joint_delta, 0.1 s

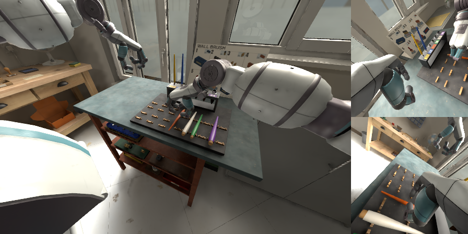R joints 123 2 -85 93 97 -56 -16, 554 368 38, -1 6 -100, -25 97 6, 9, tips 24 37 133, 26 79 135, 9 54 93. L joints 97 112 -49 108 111 -62 -10, 522 652 188, -1 -1 -100, -98 17 1, 9, tips 24 -37 133, 27 -78 135, 9 -54 93. Torso joints 270. Camera 240 61 388, 53 55 -64, 72 -69 0

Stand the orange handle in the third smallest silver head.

R499498494501493500510499t500500500i500500500m500500500 L500500500500500500500501t500500500i500500500m500500500
